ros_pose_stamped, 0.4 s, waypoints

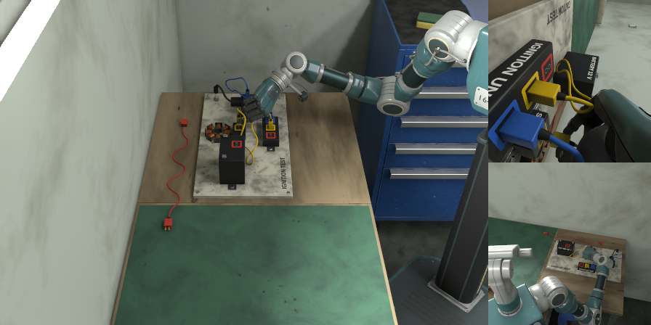R 368 -606 78, 61 -57 -55, 70 71 3, 6, tips 15 31 125, 15 60 126, 7 45 62, -10 43 56, -22 42 51. Base. Camera 1327 432 1096, -52 -56 -65, -73 69 -1
pose: {position: {x: 0.3684, y: -0.6056, z: 0.0777}, orientation: {x: 0.340, y: 0.812, z: -0.165, w: 0.444}}
gripper: {position: 0.0060}
thumb: {thumb_x: 0.0152, thumb_y: 0.0313, thumb_z: 0.1248}
index: {index_x: 0.0155, index_y: 0.0597, index_z: 0.1261}
middle: {middle_x: 0.0069, middle_y: 0.0448, middle_z: 0.0624}
ring: {ring_x: -0.0102, ring_y: 0.0432, ring_z: 0.0559}
little: {little_x: -0.0219, little_y: 0.0416, little_z: 0.0510}
base: {forward: 0.0000, left: 0.0000, turn_left: 0.000}

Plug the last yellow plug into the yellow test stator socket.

pose: {position: {x: 0.3673, y: -0.6075, z: 0.0752}, orientation: {x: 0.343, y: 0.814, z: -0.161, w: 0.440}}
gripper: {position: 0.0000}
thumb: {thumb_x: 0.0165, thumb_y: 0.0474, thumb_z: 0.1202}
index: {index_x: 0.0185, index_y: 0.0435, index_z: 0.1207}
middle: {middle_x: 0.0069, middle_y: 0.0449, middle_z: 0.0624}
ring: {ring_x: -0.0102, ring_y: 0.0437, ring_z: 0.0554}
little: {little_x: -0.0214, little_y: 0.0414, little_z: 0.0514}
